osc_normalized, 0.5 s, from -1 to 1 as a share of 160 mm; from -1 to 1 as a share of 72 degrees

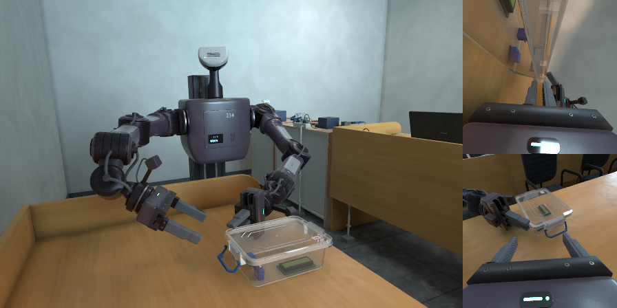R 720 -285 840, 34 80 -50, 92 -39 0, 94. L 712 -199 813, 57 -82 -7, 5 -5 100, 10. Camera 1306 -439 1123, -91 37 -20, 38 92 -3

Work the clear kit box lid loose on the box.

[0.000, 0.000, 0.000, 0.000, 0.000, 0.000, -0.71, -0.057, 0.070, 0.000, 0.004, 0.001, -0.088, 0.99]
